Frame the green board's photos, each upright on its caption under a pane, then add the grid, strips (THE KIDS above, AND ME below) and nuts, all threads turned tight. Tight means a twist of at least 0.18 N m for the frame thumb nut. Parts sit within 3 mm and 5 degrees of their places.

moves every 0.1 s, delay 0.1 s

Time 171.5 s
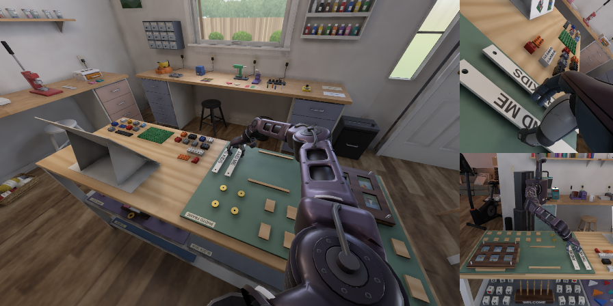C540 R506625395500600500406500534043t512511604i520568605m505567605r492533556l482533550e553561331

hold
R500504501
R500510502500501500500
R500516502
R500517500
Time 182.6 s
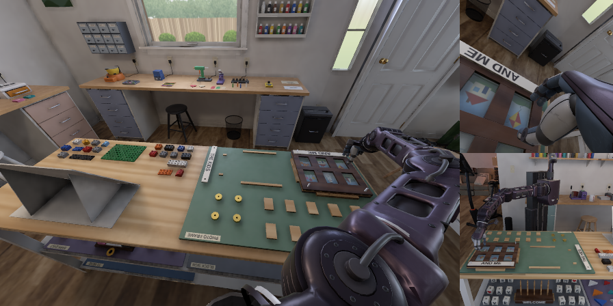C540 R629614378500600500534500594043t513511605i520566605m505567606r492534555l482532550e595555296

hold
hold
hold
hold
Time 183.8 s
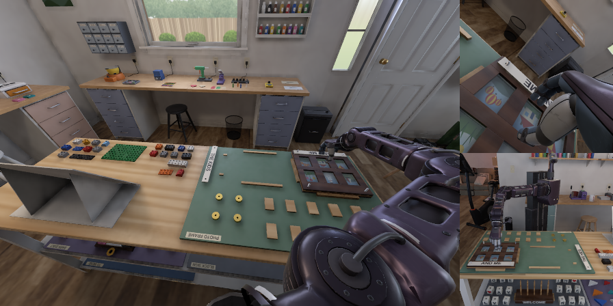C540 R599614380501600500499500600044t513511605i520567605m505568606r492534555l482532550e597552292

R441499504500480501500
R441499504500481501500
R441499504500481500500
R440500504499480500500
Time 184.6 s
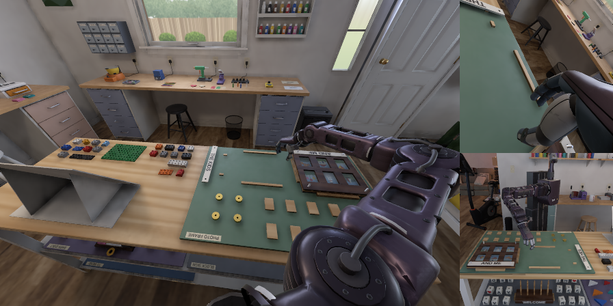C540 R553614382501600500448500585044t513511605i520567605m505568606r492534555l482532550e590553304

R442499504500480501500
R442500504500481500500
R441500504500481500500
R441500504500481500500
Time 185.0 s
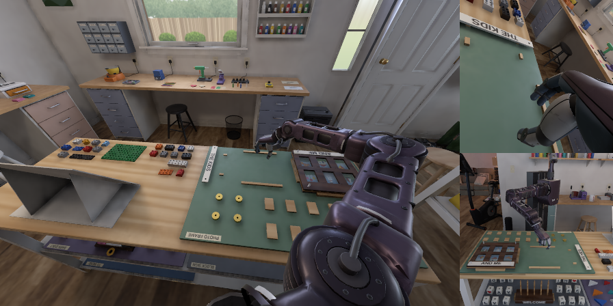C540 R530614384500600500427500569044t513511605i520567605m505568606r492534555l482532550e582555314

R442503504500481500500
R442506503500480500500e464505528
R442509503500480500500e459505528
R442510503500481500500e455506527
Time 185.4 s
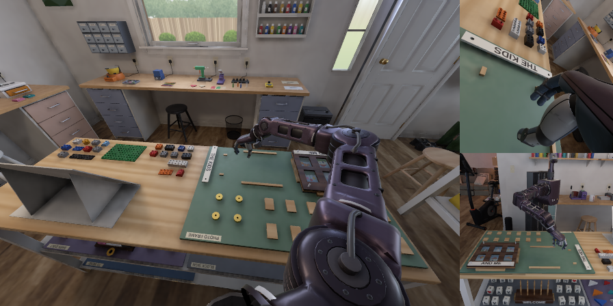C540 R508616385501600500411501546044t513511605i520567605m505568606r492534555l482532550e567557325

R442512503500481500500
R443511504501481501500
R443511503501481501500
R447512503500482500500
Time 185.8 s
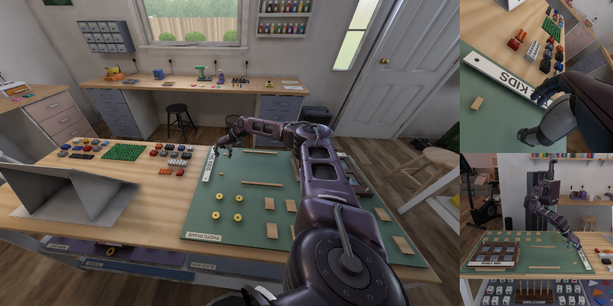C540 R485620387500600500402500522044t513511605i520567605m505568606r492534555l482532550e547561333

R462512501500487500500
R476511500500492500500
R491506499501497500500
hold
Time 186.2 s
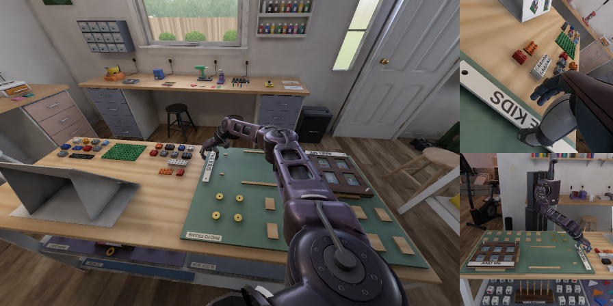C540 R474625387500600499400500508044t513511605i520567605m505568606r492534555l482532550e533565335

hold
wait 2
R501499499
R502499499
R502499499
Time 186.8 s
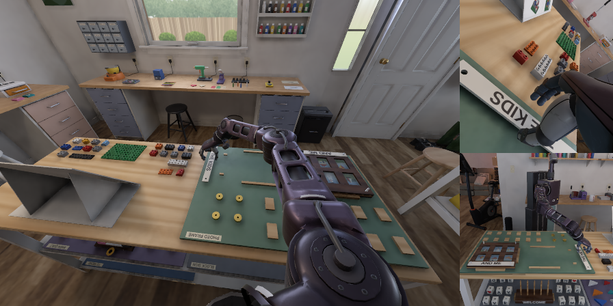C540 R474625387500600500400500509044t513511605i520567605m505568606r492534555l482532550e534565335

hold
hold
R500504501
R500509502500501500500
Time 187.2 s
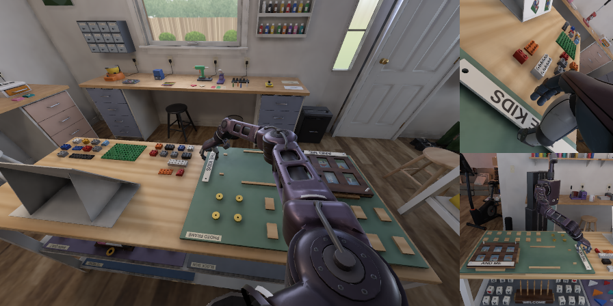C540 R475625388500600500400500509044t513511605i520567605m505568606r492534555l482532550e533566335

R500515502
R500516501
R500511499
hold
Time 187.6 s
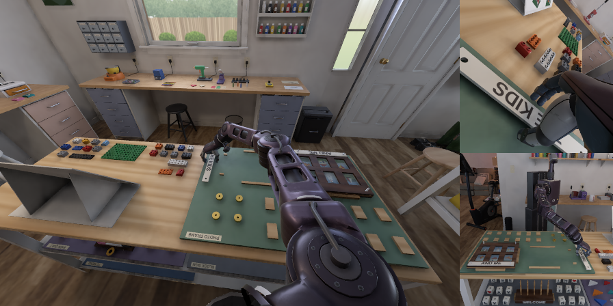C540 R475631389500600500400500509044t513511605i520567605m505568606r492534555l482532550e530569334

hold
hold
Rt500512500i499488500m500487500
hold
Rt500512500i500487500m500487500
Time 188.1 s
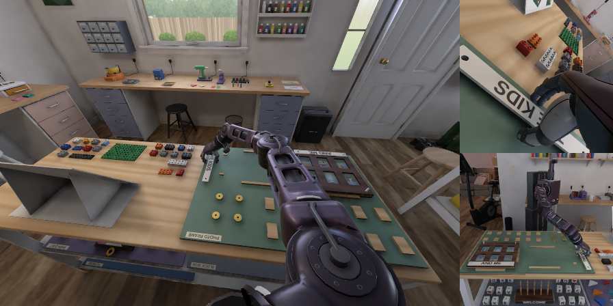C540 R475631389500600500400500509033t513516605i520562606m505562606r492534555l482532550e530569334

Rt500510500i500494500
Rt500503499i500498499m500498498
Rt501508497i499497498m500496497r500500498l500501499
Rt501511496i499495498m499495497l501500498
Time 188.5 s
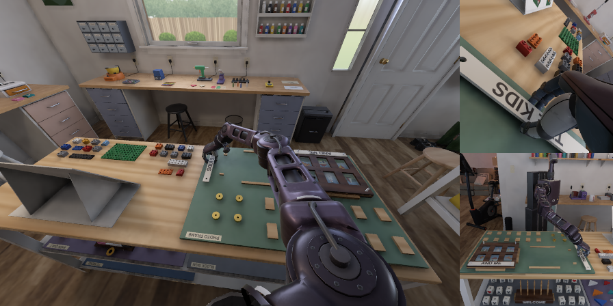C540 R475631389500600500400500509025t513519605i520556606m506557606r492534555l482532550e530569334

Rr500500497
R500493498t501512498i499494499m499494499l501500498
R500483498r500500498l500500498
R503474498500501500500r500500498l500500498
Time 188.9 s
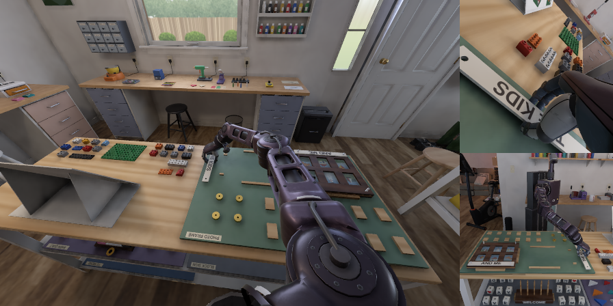C540 R475630388500600500400500510024t513520604i520556605m505556606r492533552l483533547e532568334

R508470496500503500500e521480501
R522471493500507500500r500500498l500500498
R539475487500513500500
R552483483500517500500t500511497r499500498
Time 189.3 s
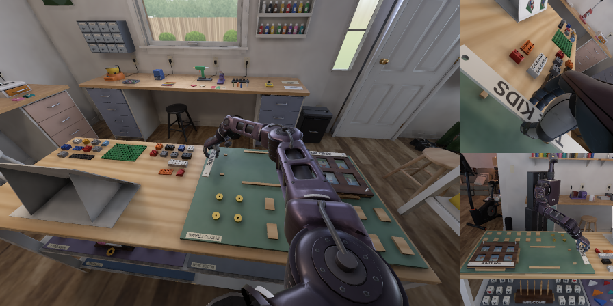C540 R480620387501600500401501516024t513520605i519556606m505556606r492533550l483533545e546561333

R557491480500519501500
R557496480500519501500
R557499480500519500500r500501499l500501499
R557499481499519500500
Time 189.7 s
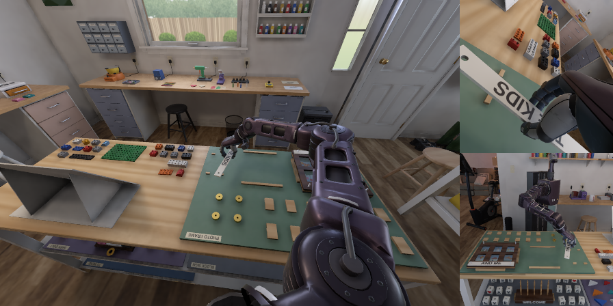C540 R502616381500600501409499541024t512520604i519556606m505556606r492533549l482533544e570556323

R557500481499520500500
R557500481499519500500
R557500481500519499500
R557499481500519499500
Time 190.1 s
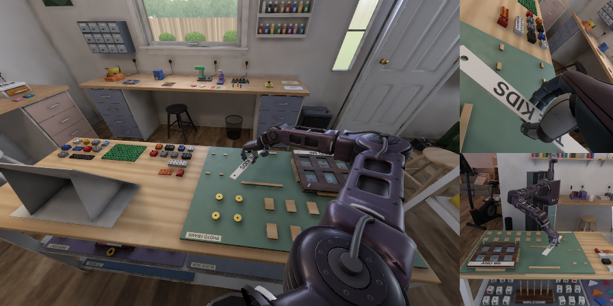C540 R525616374500600500423500563024t512520604i519556606m505556606r492534548l482534544e587554309

R557499481500520500500
R557499482499520500500
R557500482499519500500e522501460
R557500482500519500500e519504460
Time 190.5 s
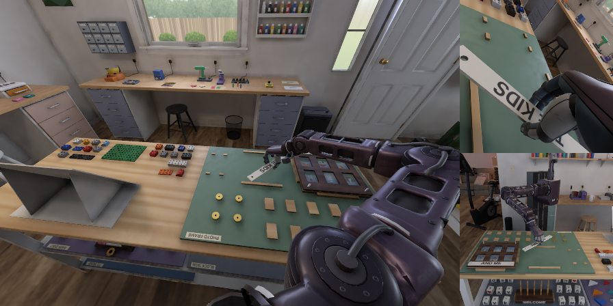C540 R548616367500600500442500582024t512520604i519556606m505556606r492534548l482534544e597551293

R557500482500519500500e516502460
R556499482500519499500
R557500482499520499500
R557500482500520500500
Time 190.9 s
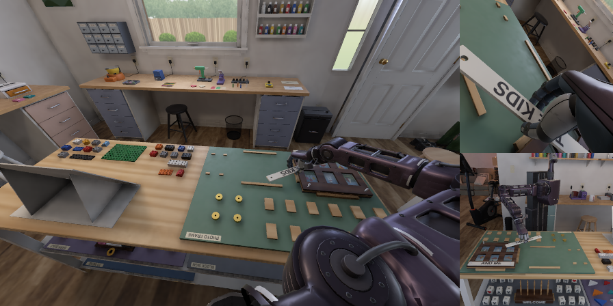C540 R572616360500600500466500594024t512520604i519556606m505556606r492534548l482534544e602551278

R557500482500519500500e505497472
R557499482500519499500e504499474
R556499483500519499500e503502476
R550499484500518500500
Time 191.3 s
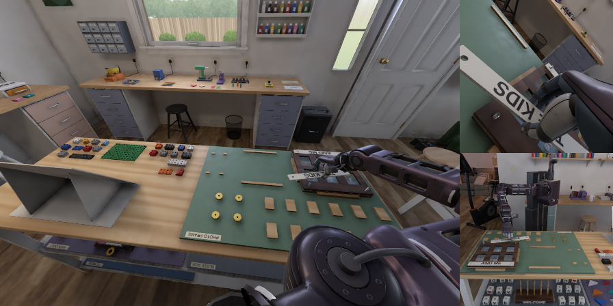C540 R595616354500600500492500600024t512520604i519556606m505556606r492534548l482534544e604549267

R540500487500514500500
R525499492500509499500
hold
R501499500
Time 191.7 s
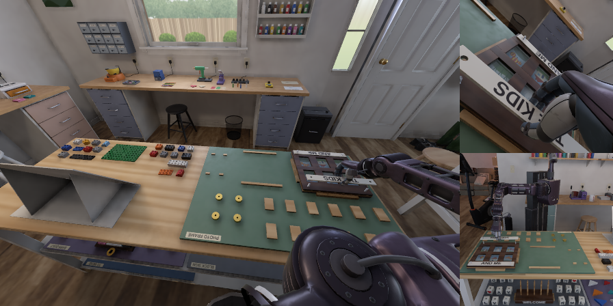C540 R609617349500600500509500600024t512520604i519556606m505556606r492534548l482534544e605550263

hold
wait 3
R498500501
R497500501
R497500501
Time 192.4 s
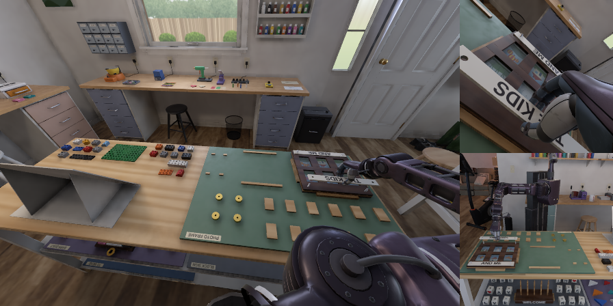C540 R609617349500600500509500600024t512520604i519556606m505556606r492534548l482534544e605550263

hold
hold
R498507497
R497513495500499500500
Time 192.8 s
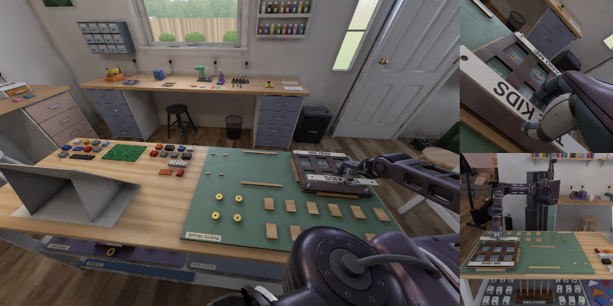C540 R609617350500600500509500600024t512520604i519556606m505556606r492534548l482534544e605550263

R497515495r500501499l500501499
R498512498
R499509499500500499500
R499506500
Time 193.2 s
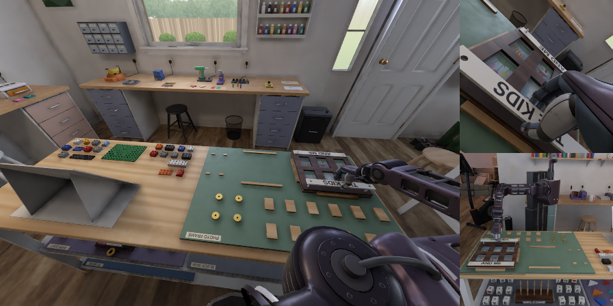C540 R609622348500600500508500600024t512520604i519556606m505556606r492535547l482535543e605552263

R498504500
R498503500r500501500
R498502500
hold
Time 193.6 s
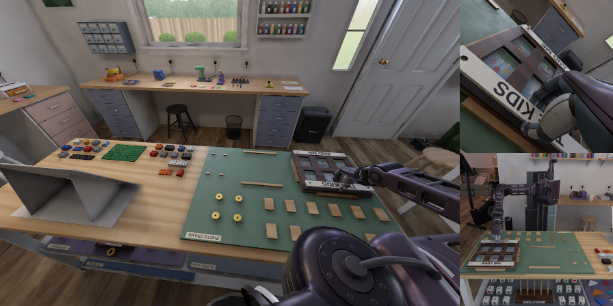C540 R609624348501600500508499600024t512520604i519556606m505556606r492535547l482535543e605552264

hold
hold
R499502500m501494497
R499505500
R498506500
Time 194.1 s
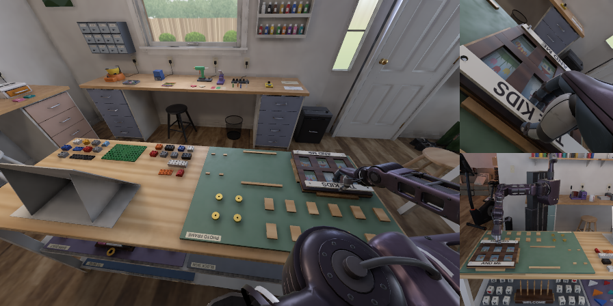C540 R609625348501600500508500600024t512520604i519556605m505556606r492536547l482535543e605553264

R498504500
R498502500
hold
hold
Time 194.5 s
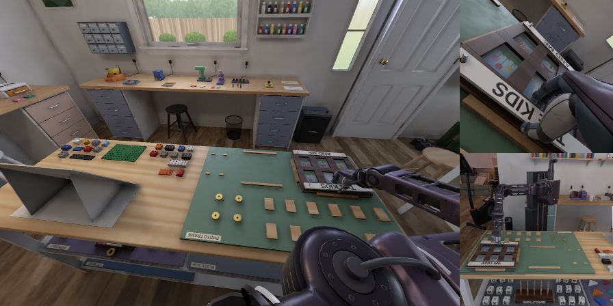C540 R609627348501600501508499600024t512520604i519556605m506556605r492536547l482535543e605553265

R499500500t500508499i500496499m499496499
Rt500503500i500499500m500499500
Rt500499500i500501500m500501500
Rt500497500i500504500m501503500
Rt500495500i500506500m500505500
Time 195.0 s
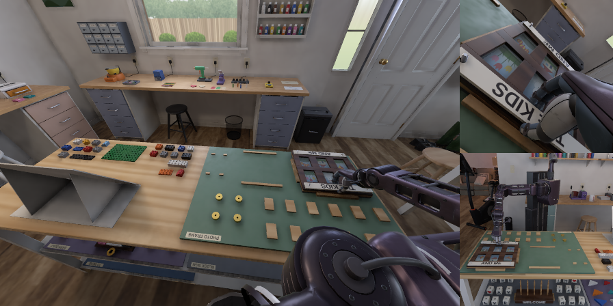C540 R609627348501600501508499600027t512517605i520557605m506557605r492536547l482535543e605553265

Rt500492500i500511500m500510500r500500501l500500502
Rt500496500i500511500m499509500r500498505l500499503
Ri500509500m499507500r500499504l500498505
Rt500501500i500502500m499504500l500499503
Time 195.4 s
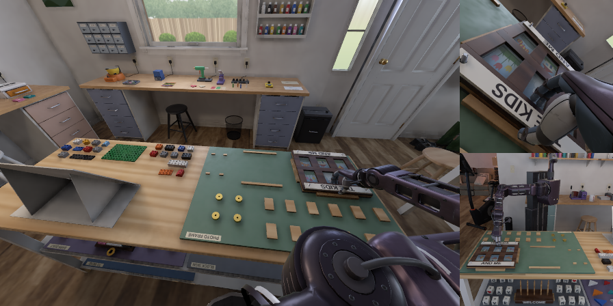C540 R609627348501600500508499600043t512512605i520568605m505567605r492534551l482534546e605553265

Ri500498500m499500500r500500502l500500503
R498498500i500497500m500498500
R497489500r500500502
R494480499500498500500l501500501
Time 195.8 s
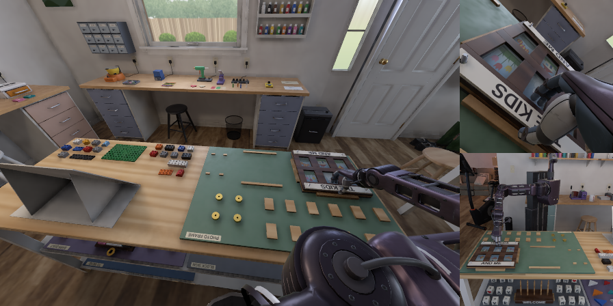C540 R609626348501600500508500600041t512512605i520567605m505566605r492534553l482533549e605553264

R481481498500491500500i500499500r500499503l501499501
R466488496500483500500r500500502l500500501e500498495
R452495496500477500500r500500501l500500501e500503497
R445498495500474500500
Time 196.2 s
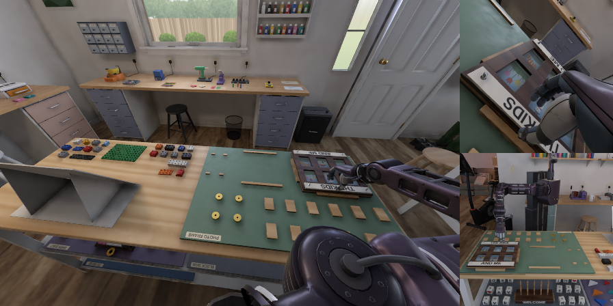C540 R598619347501600501489499599041t512512605i520566605m505566605r492534555l482533550e605550262

R441499494500472500500
R441500494500471501500
R442500494500472501500
R441500494499472501500
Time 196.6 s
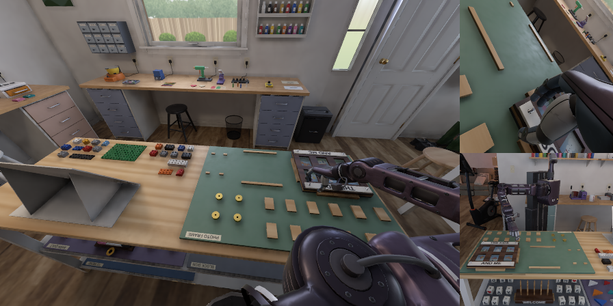C540 R576619344500600501453499588041t512512605i520566605m505566605r492534555l482533550e605551265

R441499494499472500500e499507521
R441500494500471500500e497509524
R441500494500471500500e495507530
R442500494499472500500e493506534
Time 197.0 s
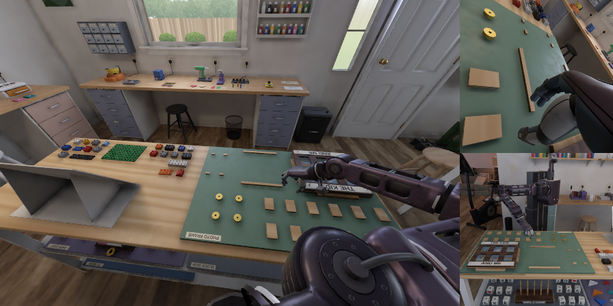C540 R553620341500600501423500564041t512512605i520566605m505566605r492534555l482533550e603554274

R442499494499472500500
R443500494500472501500
R442500493500472501500
R443500493500472500500
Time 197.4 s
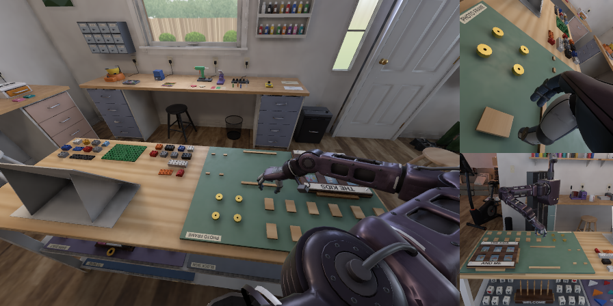C540 R531620339500600500404500529041t512512605i520566605m505566605r492534555l482533550e598555290

R443499493500473500500
R447501494500475500500
R461509496500481500500
R477518497500489500500
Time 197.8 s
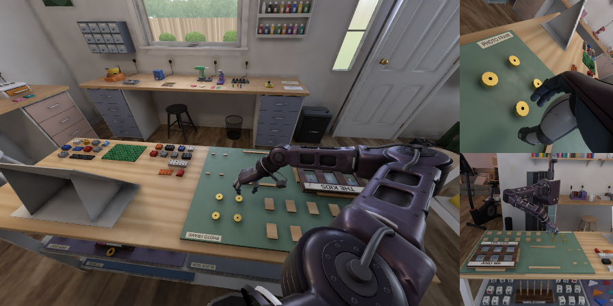C540 R511621336500600500400500496041t512512605i520566605m505566605r492534555l482533550e588555308

R490515498500495500500
hold
hold
hold
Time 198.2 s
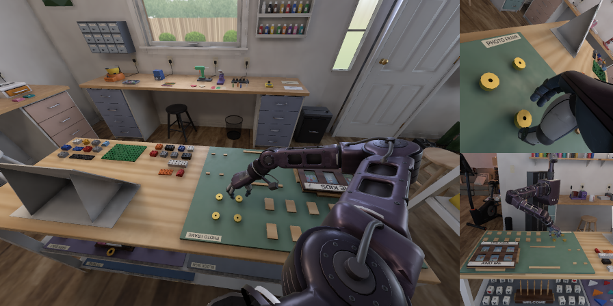C540 R509625336500600500400500491041t512512605i520566605m505566605r492534555l482533550e585556311

hold
hold
hold
R500500499
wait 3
R498505501
R498511502
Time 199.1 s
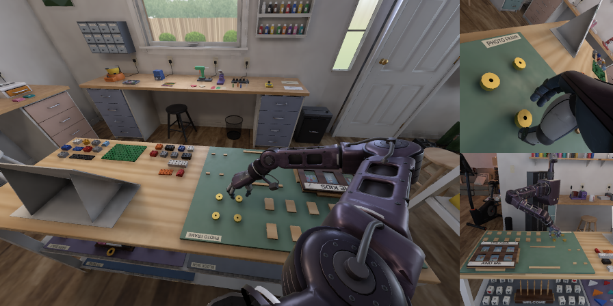C540 R509626336500600500400500492041t512512605i520566605m505566605r492534555l482533550e585556311

R498517502
R499518501
R499512500
hold
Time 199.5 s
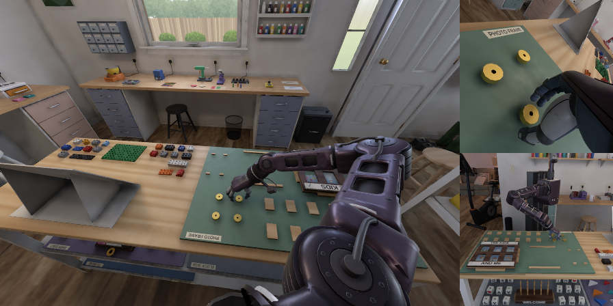C540 R508632337500600500400500492041t512512605i520566605m505566605r492534555l482533550e582557313

R499500499
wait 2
Rt500505500i500495500m500495500
hold
Rt500505500i500495500m500495500
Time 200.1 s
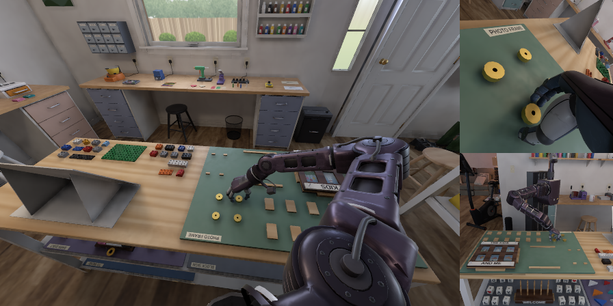C540 R508632337500600500400500492036t512515605i520563606m505563605r492534555l482533550e582557313

Rt500505500i500495500m500495500
Rt500505500i500495500m500495500
Rt500505500i500494500m500495500
Rt500506500i500494500m500495500
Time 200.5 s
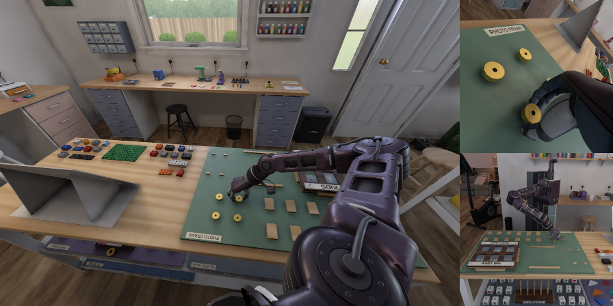C540 R508632337500600500400500492024t512520605i520557606m505557605r492534555l482533550e582557313

Rt500501500i500499500m500497500
Rt501506498i500498499m500498499
Rt501511497i499496498m500497498r500500498l500500498
Rt502514496i499494498m500495498
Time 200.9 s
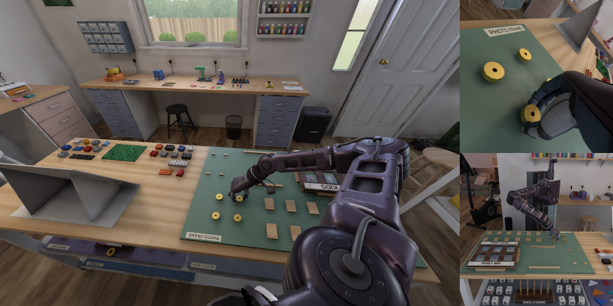C540 R508632337500600500400500492022t512521605i520556606m505556606r492534555l482533550e582557313

Rt501512497m500495498r500500497l501500498
R499493499t501512497i499493498m500494498l501500498
R499482499r500500498
R499472499r500500498l500500498
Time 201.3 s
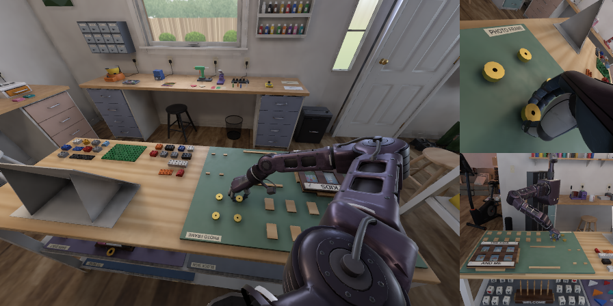C540 R508631336500600500400500492020t513523604i520556605m505555605r492534552l483533547e583556312

R499469499
R499469500r500500498l500500498
R499469500
R499475500r500500498l500501498
